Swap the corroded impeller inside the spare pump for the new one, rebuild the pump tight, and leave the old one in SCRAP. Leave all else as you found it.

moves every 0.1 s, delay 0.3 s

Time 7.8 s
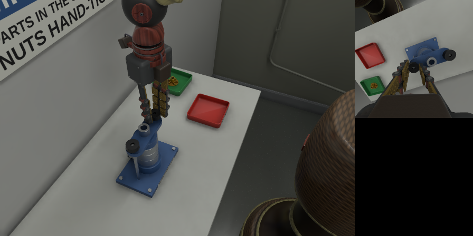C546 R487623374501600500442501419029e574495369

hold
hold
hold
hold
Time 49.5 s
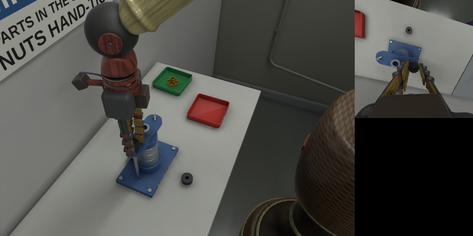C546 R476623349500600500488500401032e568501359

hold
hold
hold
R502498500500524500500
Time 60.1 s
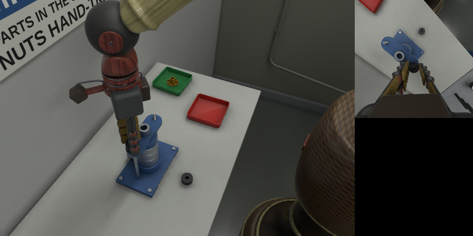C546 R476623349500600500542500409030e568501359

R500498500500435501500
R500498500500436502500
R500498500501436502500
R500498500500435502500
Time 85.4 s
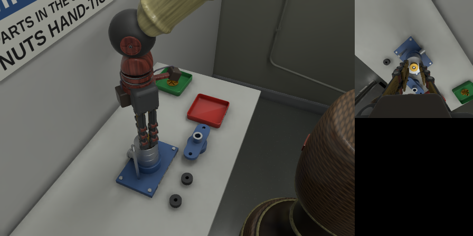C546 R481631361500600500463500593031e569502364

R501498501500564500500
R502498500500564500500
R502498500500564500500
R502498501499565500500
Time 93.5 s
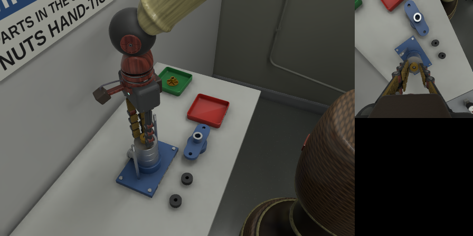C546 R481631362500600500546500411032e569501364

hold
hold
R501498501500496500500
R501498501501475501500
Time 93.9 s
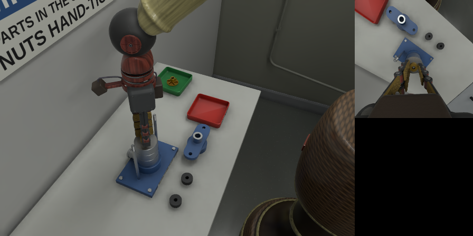C546 R481631361500600500523500403024e569501364

R501498501501451501500
R500498501501438501500
R500498501501435500500
R500498501501435501500
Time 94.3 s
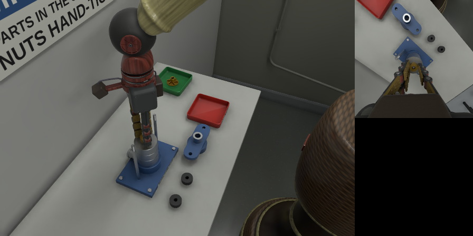C546 R481631361500600500544500410023e569501364

R500498501500435501500
R500498500500435501500
R500498500501435501500
R500498500501435501500
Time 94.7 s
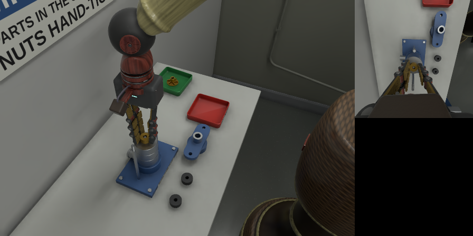C546 R481631362500600500597499477023e568502364

R500498500500435501500
R500498499500434501500
R501498499500434501500
R501498499500435501500
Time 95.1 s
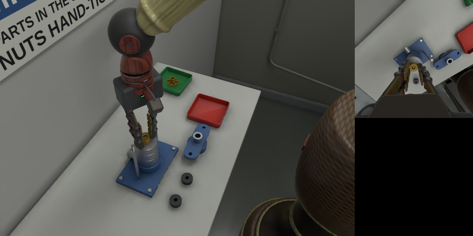C546 R481631362501600500578499562023e568502364

R501498499500435501500
R502498499500435501500
R502498499500435501500
R502498499501435500500
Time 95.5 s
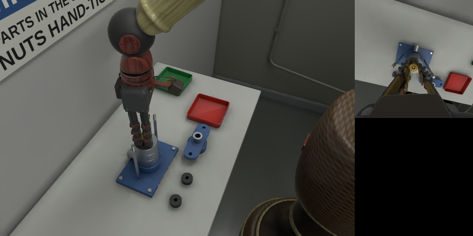C546 R481631362501600500500500600023e568502364

R502498499501435500500
R503498500501435500500
R503498500500435501500
R503498500500434501500
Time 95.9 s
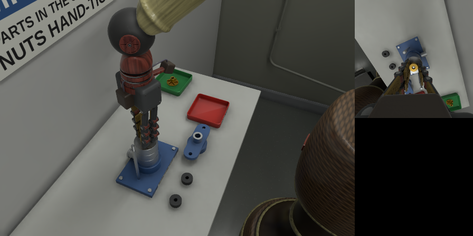C546 R481631362500600500429500571023e569502364

R503498501500434501500
R503498501501435500500
R503498501501435501500
R502498501501435501500
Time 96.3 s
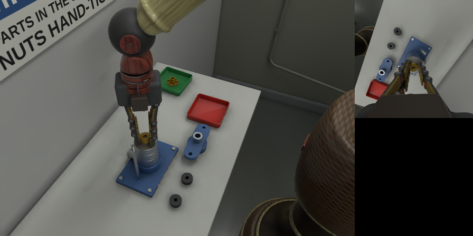C546 R481631361500600500403500477023e569501364

R502498501501439500514
R502498501500460500508
R502498502500483500500
hold
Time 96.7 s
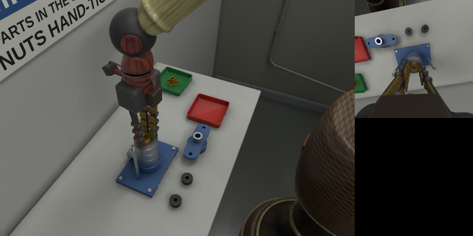C546 R481631361500600500448500415023e569501364

hold
hold
R501498499
hold
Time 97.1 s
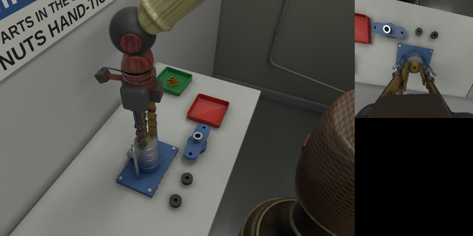C546 R481631362500600500481500402032e569501364

hold
hold
R502498500500525500500
R502498500500550500500
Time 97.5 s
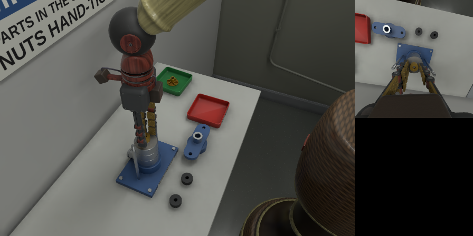C546 R481631362500600500480500402032e569501364

R502498500500563500500
R501498500499564500500
R501498500499564500500
R501498500499564500500
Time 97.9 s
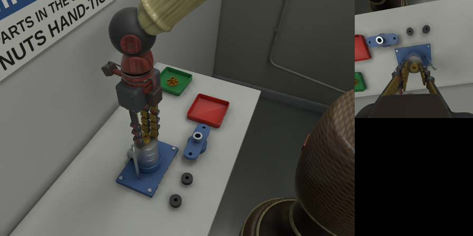C546 R481631362500600500450500413032e569501364

R502498500500564500500
R502498500500564500500
R501498500500564500500
R501498500499564500500
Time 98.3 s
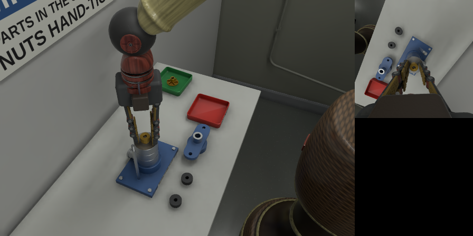C546 R481631361500600500400500496032e569501364

R501499500499564500500
R501499501499564499500
R501498500499564499500
R501497500499564500500
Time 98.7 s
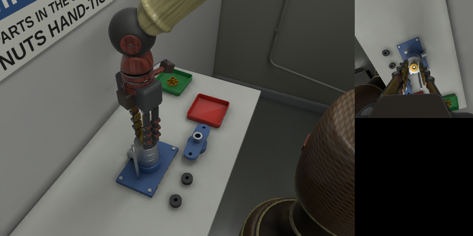C546 R481631361500600500427500568032e569501364

R502498500500564500500
R502498501500564500500
R501498501499564500500
R501498501499564500500
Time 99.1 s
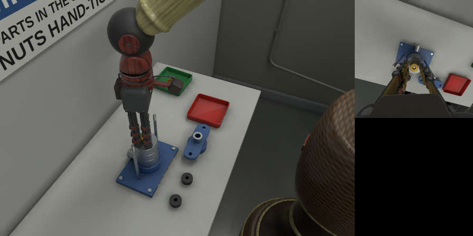C546 R481631361500600500508500600032e569502364

R502498501499564500500
R502498500500564500500
R502498500500564500500
R502498500499564500500
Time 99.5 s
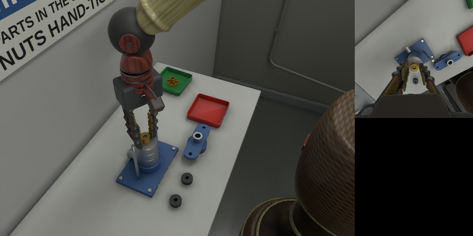C546 R481631361500600500583500556032e569502364

R502498501499564500500
R501498501499564500500
R502498500500564500500
R502498500500560500488
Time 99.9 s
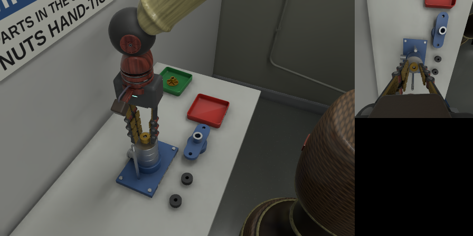C546 R481631362500600500591500460032e569501364

R502498500500539500500
R501498500499516500500
R501498500500503500500
hold
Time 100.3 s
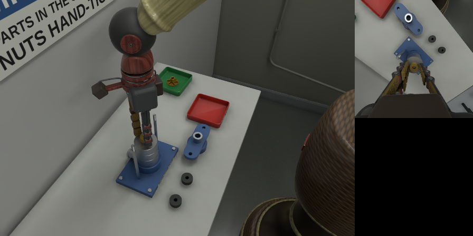C546 R481631362500600500530500405032e569501364

hold
hold
hold
R502498501500496500500
